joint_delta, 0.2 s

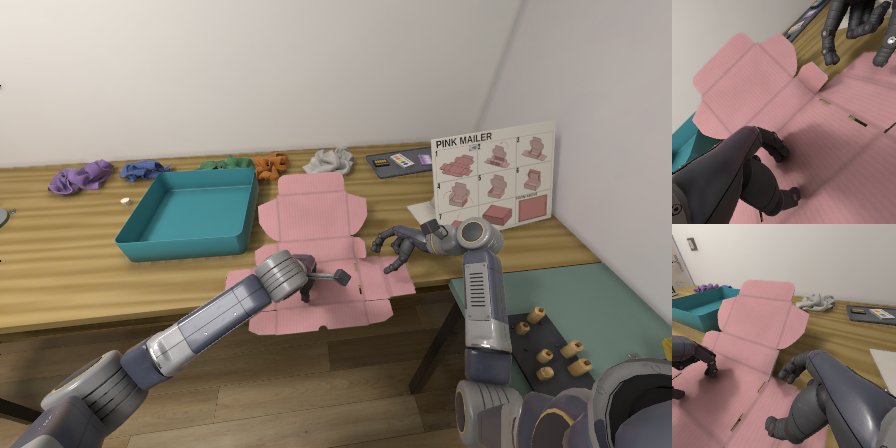R joints 33 26 -13 88 51 -85 -4, 530 -212 59, -5 61 -79, 99 10 2, 55, tips 15 11 124, 24 81 126, 7 81 125, -10 40 67, -21 39 60. L joints 18 49 -77 92 19 -78 53, 504 -16 18, 0 0 -100, -98 22 0, 45, tips 15 -18 125, 24 -79 125, 6 -76 125, -10 -40 66, -21 -39 59. Torso joints 536. Base. Head -10 43. Camera 112 -16 602, 71 -13 -69, -18 -98 0

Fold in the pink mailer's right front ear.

R520479509505557495385501t500500500i500500500m500500501r500500500l500500500 L502491493487505503498499t498501500i500502500m499504501r500500500l500500500 T499 B500500500 E500500
